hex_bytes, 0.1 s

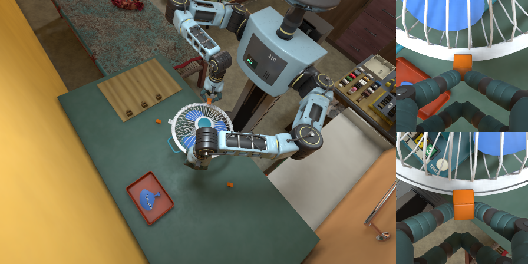R 143 744 549, 0 100 0, -99 0 16, 12, tips 18 -12 130, 19 16 130, -19 4 130, -19 -5 130. L 74 732 220, -4 100 0, 98 4 -21, 2, tips 18 10 129, 19 -9 129, -19 -5 128, -19 5 128. Base. Camera 971, 10 89 43, 99 -11 0

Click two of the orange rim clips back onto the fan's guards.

8007FD7C9800800800FFF80080080080080080080080080080080080080180280E800800800FFF800800800800800800800800800800800800800800800
